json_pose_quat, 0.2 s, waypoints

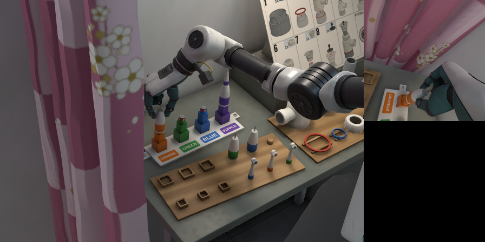R 630 -253 930, 2 1 -100, 70 71 3, 8, tips 15 29 125, 17 60 126, 7 45 69, -10 41 62, -22 41 56. Base. Camera -25 711 1930, 39 -64 -66, -84 -55 4
{"arm": {"position": [0.630, -0.253, 0.930], "rotation": [0.008, 0.379, 0.925, 0.011], "gripper": 0.008, "thumb": [0.015, 0.029, 0.125], "index": [0.017, 0.060, 0.126], "middle": [0.007, 0.045, 0.069], "ring": [-0.010, 0.041, 0.062], "little": [-0.022, 0.041, 0.056]}, "base": [0.000, 0.000, 0.000]}

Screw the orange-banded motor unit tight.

{"arm": {"position": [0.629, -0.253, 0.930], "rotation": [0.007, 0.379, 0.925, 0.010], "gripper": 0.000, "thumb": [0.019, 0.035, 0.122], "index": [0.016, 0.055, 0.124], "middle": [0.007, 0.045, 0.068], "little": [-0.022, 0.041, 0.055]}}
